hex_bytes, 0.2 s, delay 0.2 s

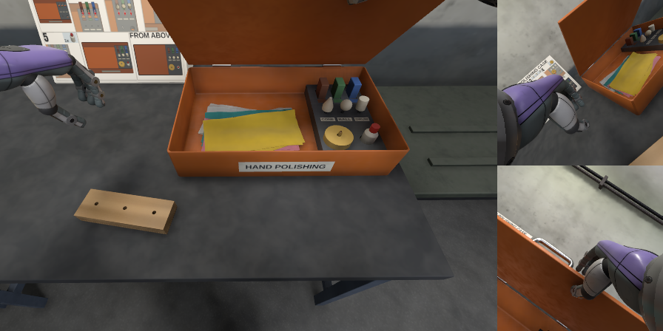R 157 116 432, -13 75 65, -15 -66 73, 32, tips 15 23 124, 21 70 126, 4 71 126, -12 71 122. L -271 258 303, 6 99 16, -33 17 -93, 29, tips 15 -25 124, 21 -68 125, 4 -69 125, -12 -69 121. Base. Head 0 54. Camera 439, 0 81 59, 100 0 0

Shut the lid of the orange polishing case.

7DC6FE7F77E3859796B0E800800800800800800800800800800800800800800800800800800B1F800800800800800800800800800800800800800800800800800
